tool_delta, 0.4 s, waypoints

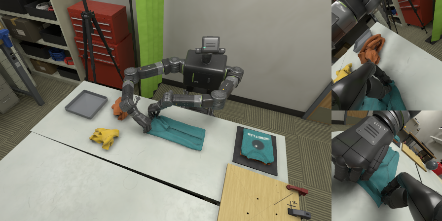R -102 1008 777, 5 100 -3, 92 -6 -38, 0, tips 15 36 126, 23 51 126, 4 51 126, -13 46 121, -27 49 109. L -51 1009 896, 4 100 -3, 93 -5 -38, 0, tips 14 -38 124, 22 -51 126, 5 -53 126, -13 -48 122, -27 -49 109. Base. Camera 1026, 2 73 68, 100 -2 0

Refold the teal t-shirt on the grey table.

R500502498501500500499t504537483i496480491m501489495r500500500l500500500 L501504498501501500500t505467484i496520490m500511494r500499500l500500500 B500500500
